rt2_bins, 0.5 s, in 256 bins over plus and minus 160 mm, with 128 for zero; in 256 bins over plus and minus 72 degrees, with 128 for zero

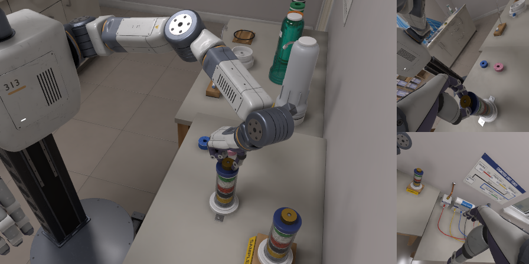R 473 -257 416, 0 0 -100, 100 0 0, 96, tips 15 -12 123, 21 106 124, 4 106 125, -13 107 122, -28 104 102. L 589 189 187, 0 0 -100, 98 -20 0, 25, tips 14 -25 124, 24 -65 125, 7 -65 126, -10 -43 56, -22 -42 51. Base. Camera 843 -304 800, -42 60 -68, 81 58 1

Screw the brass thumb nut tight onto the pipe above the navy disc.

0 128 128 128 128 128 128 0 128 128 128 128 128 128 128 128 128 128 128 128 128 128 128 128 128 127 128 128 177 137 129 134 128 128 119 128 128 119 128 128 129 131 128 130 131 128 128 128
